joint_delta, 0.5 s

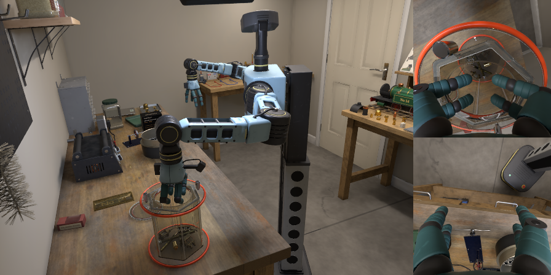R joints 73 76 -60 111 -88 104 89, 421 -351 180, 0 1 -100, -57 82 1, 112, tips 19 -66 131, 19 66 131, -19 66 131, -19 -66 131. L joints 95 100 -87 82 -92 98 74, 330 631 159, 1 -1 -100, -3 100 -1, 27, tips 19 21 109, 19 -22 109, -19 -21 109, -19 21 109. Torso joints 751. Base. Camera 139 1324 642, 12 -92 -38, -99 -11 -6

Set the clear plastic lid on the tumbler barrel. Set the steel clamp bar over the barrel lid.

R499471492476481497508481t500512500i500488500m500488500r500512500 L507494518495495524500501t500501500i500500500m500501500r500499500 B500500500
